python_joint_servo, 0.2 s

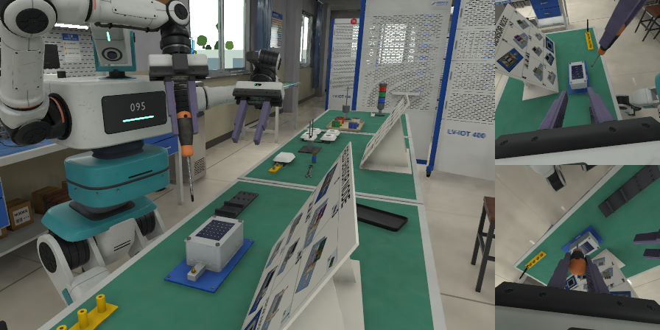R joints 139 13 -96 101 -60 96 -62, 371 -44 267, 29 -19 -94, 57 82 1, 32. L joints 98 62 -73 116 -63 66 -17, 431 108 229, 21 -68 -71, -96 -29 0, 46. Torso joints 254. Base. Camera 959 -608 427, -57 77 -29, 81 59 1
right.servo_j([2.428, 0.234, -1.683, 1.769, -1.048, 1.682, -1.075])
right.gripper.move(0.032)
left.servo_j([1.706, 1.088, -1.269, 2.029, -1.103, 1.160, -0.288])
left.gripper.move(0.046)
torso.move(0.254)
base.move(0.000, 0.000, 0.000)

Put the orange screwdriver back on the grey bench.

right.servo_j([2.368, 0.312, -1.618, 1.912, -1.162, 1.594, -1.350])
right.gripper.move(0.000)
left.servo_j([1.775, 1.036, -1.304, 2.043, -1.193, 1.195, -0.097])
torso.move(0.253)
